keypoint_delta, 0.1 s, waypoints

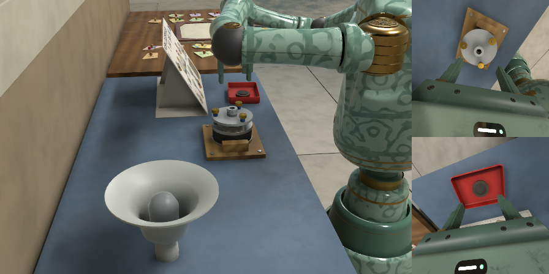R 140 562 1613, 0 100 0, -1 0 -100, 75. L 81 465 1234, -1 100 1, 97 0 23, 76. Base. Camera 688, -1 47 88, 100 1 0

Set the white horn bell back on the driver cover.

R500500499500500501498501501 L486497465501500516503501481 B500500500
